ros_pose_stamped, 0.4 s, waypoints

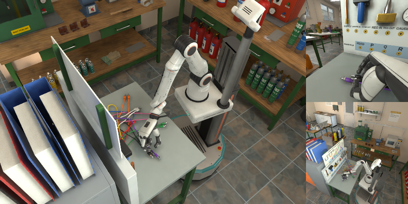R 514 262 34, -1 57 -82, 95 25 16, 11, tips 24 43 154, 25 90 157, 9 62 105, -14 57 94, -30 55 85. Base. Camera 831 953 1409, -26 -58 -77, -92 39 1
pose: {position: {x: 0.5138, y: 0.2623, z: 0.0337}, orientation: {x: -0.562, y: -0.770, z: -0.239, w: 0.183}}
gripper: {position: 0.0115}
thumb: {thumb_x: 0.0244, thumb_y: 0.0432, thumb_z: 0.1544}
index: {index_x: 0.0246, index_y: 0.0903, index_z: 0.1566}
middle: {middle_x: 0.0089, middle_y: 0.0617, middle_z: 0.1049}
ring: {ring_x: -0.0138, ring_y: 0.0568, ring_z: 0.0940}
little: {little_x: -0.0300, little_y: 0.0551, little_z: 0.0849}
base: {forward: 0.0000, left: 0.0000, turn_left: 0.000}

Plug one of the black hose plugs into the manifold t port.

pose: {position: {x: 0.5015, y: 0.2972, z: 0.0284}, orientation: {x: -0.589, y: -0.754, z: -0.195, w: 0.215}}
gripper: {position: 0.0116}
thumb: {thumb_x: 0.0244, thumb_y: 0.0424, thumb_z: 0.1547}
index: {index_x: 0.0245, index_y: 0.0897, index_z: 0.1565}
middle: {middle_x: 0.0088, middle_y: 0.0620, middle_z: 0.1047}
ring: {ring_x: -0.0139, ring_y: 0.0567, ring_z: 0.0938}
little: {little_x: -0.0297, little_y: 0.0556, little_z: 0.0846}
base: {forward: 0.0002, left: 0.0000, turn_left: 0.000}
